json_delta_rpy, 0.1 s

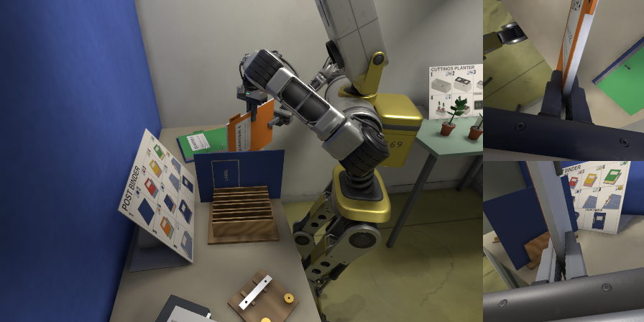R 315 -254 993, 47 88 0, 88 -47 0, 7. L 371 -150 1068, 1 0 -100, 88 -47 0, 7. Base. Camera 220 776 1540, 17 -79 -59, -98 -19 -2

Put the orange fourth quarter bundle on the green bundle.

{"right": {"position": {"x": 0.5, "y": -0.6, "z": 0.0}, "rotation": {"roll": -0.1, "pitch": -0.1, "yaw": -0.1}, "grip": 0.00}, "left": {"grip": 0.00}}
